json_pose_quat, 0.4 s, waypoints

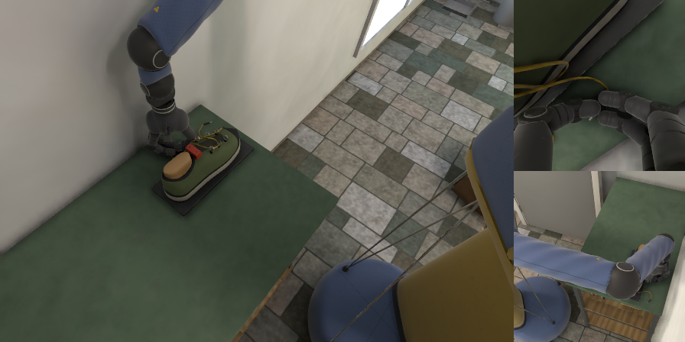R 813 -349 4, 1 1 -100, 99 15 1, 0, tips 0 -10 158, 15 8 160, -15 9 160. Base. Camera 585 218 792, -2 -54 -84, -100 -4 5
{"arm": {"position": [0.813, -0.349, 0.004], "rotation": [0.001, 0.652, 0.758, 0.004], "gripper": 0.000, "thumb": [0.000, -0.010, 0.158], "index": [0.015, 0.008, 0.160], "middle": [-0.015, 0.009, 0.160]}, "base": [0.000, 0.000, 0.000]}

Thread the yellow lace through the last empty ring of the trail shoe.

{"arm": {"position": [0.813, -0.350, 0.004], "gripper": 0.007, "thumb": [0.000, -0.015, 0.158], "index": [0.015, 0.014, 0.160], "middle": [-0.015, 0.014, 0.160]}}
